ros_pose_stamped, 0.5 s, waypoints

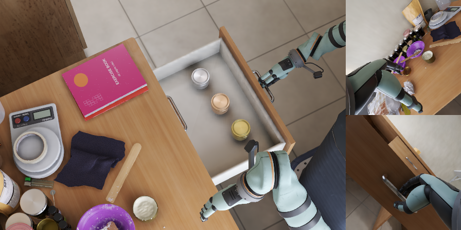R 180 -411 49, 57 0 -82, 82 0 57, 23, tips 13 23 104, 18 59 105, 4 58 105. L 557 -56 491, -1 0 -100, -100 0 1, 81, tips 13 10 103, 18 -89 104, 3 -89 105. Camera 745 150 1791, -13 -33 -94, -89 45 -3
right_pose: {position: {x: 0.1798, y: -0.4112, z: 0.0494}, orientation: {x: 0.673, y: 0.676, z: 0.212, w: 0.213}}
right_gripper: {position: 0.0227}
right_thumb: {thumb_x: 0.0129, thumb_y: 0.0232, thumb_z: 0.1040}
right_index: {index_x: 0.0179, index_y: 0.0587, index_z: 0.1052}
right_middle: {middle_x: 0.0044, middle_y: 0.0583, middle_z: 0.1050}
left_pose: {position: {x: 0.5574, y: -0.0560, z: 0.4912}, orientation: {x: 0.707, y: -0.707, z: -0.003, w: 0.001}}
left_gripper: {position: 0.0806}
left_thumb: {thumb_x: 0.0127, thumb_y: 0.0103, thumb_z: 0.1033}
left_index: {index_x: 0.0178, index_y: -0.0890, index_z: 0.1043}
left_middle: {middle_x: 0.0034, middle_y: -0.0895, middle_z: 0.1053}

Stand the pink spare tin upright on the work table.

right_pose: {position: {x: 0.1690, y: -0.4128, z: 0.1194}, orientation: {x: 0.688, y: 0.678, z: 0.183, w: 0.185}}
right_gripper: {position: 0.0304}
right_thumb: {thumb_x: 0.0124, thumb_y: 0.0173, thumb_z: 0.1045}
right_index: {index_x: 0.0179, index_y: 0.0616, index_z: 0.1055}
right_middle: {middle_x: 0.0034, middle_y: 0.0613, middle_z: 0.1050}
left_pose: {position: {x: 0.5575, y: -0.0561, z: 0.4913}, orientation: {x: 0.707, y: -0.707, z: -0.003, w: 0.001}}
